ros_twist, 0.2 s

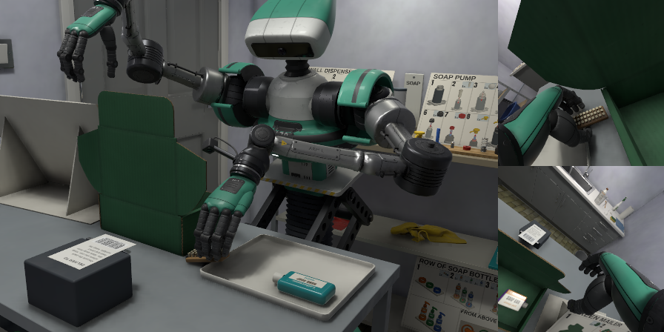R 621 -156 335, -5 -4 -100, 100 3 -5, 64, tips 15 8 125, 21 87 125, 4 87 125, -12 87 122, -27 88 110. L 617 152 36, 15 -7 -99, -97 -18 -14, 43, tips 15 -17 124, 21 -75 126, 4 -76 125, -12 -76 121, -28 -79 109. Base. Camera 1253 696 408, -78 -57 -25, -59 81 2

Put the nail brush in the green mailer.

right_twist: {linear: {x: 0.000, y: 0.000, z: 0.000}, angular: {x: 0.00, y: 0.00, z: 0.00}}
right_gripper: {position: 0.065}
right_thumb: {thumb_x: 0.000, thumb_y: 0.000, thumb_z: 0.000}
right_index: {index_x: 0.000, index_y: 0.000, index_z: 0.000}
right_middle: {middle_x: 0.000, middle_y: 0.000, middle_z: 0.000}
right_ring: {ring_x: 0.000, ring_y: 0.000, ring_z: 0.000}
right_little: {little_x: 0.000, little_y: 0.000, little_z: 0.000}
left_twist: {linear: {x: 0.002, y: -0.016, z: -0.045}, angular: {x: 0.00, y: 0.00, z: 0.00}}
left_gripper: {position: 0.035}
left_thumb: {thumb_x: 0.000, thumb_y: -0.011, thumb_z: 0.000}
left_index: {index_x: 0.000, index_y: 0.015, index_z: 0.000}
left_middle: {middle_x: 0.000, middle_y: 0.014, middle_z: 0.000}
left_ring: {ring_x: 0.000, ring_y: 0.013, ring_z: 0.000}
left_little: {little_x: 0.000, little_y: 0.011, little_z: 0.000}
cmd_vel: {linear: {x: 0.000, y: 0.000}, angular: {z: 0.00}}
